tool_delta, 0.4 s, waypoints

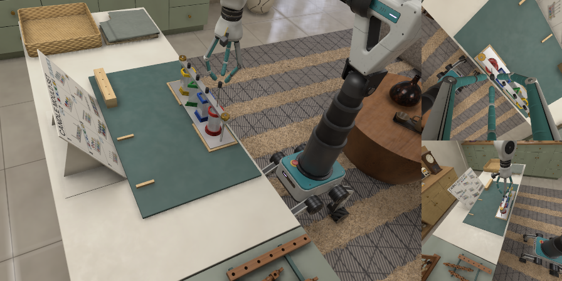R 99 613 863, 0 100 0, -73 0 69, 29, tips 0 -20 200, 18 11 199, -18 10 200. Base. Camera 1664, 7 73 68, 99 -10 0

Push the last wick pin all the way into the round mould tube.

R500502529500500500501t500500500i500500500m500500500 B500500500
